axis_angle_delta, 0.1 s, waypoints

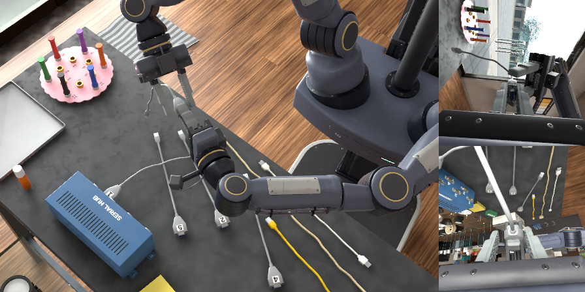R 448 -372 1092, 38 66 -64, -87 50 0, 44. L 453 -358 1086, -50 -86 0, 2 -1 100, 14. Camera 1014 62 2070, -46 -27 -85, -53 85 2

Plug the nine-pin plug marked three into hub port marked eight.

right position: 0.0 0.0 0.0; rotation: -0.99 0.10 -0.10 0.6
left position: 0.0 0.1 -0.1; rotation: -0.29 -0.91 0.30 0.9; gripper: 0.0
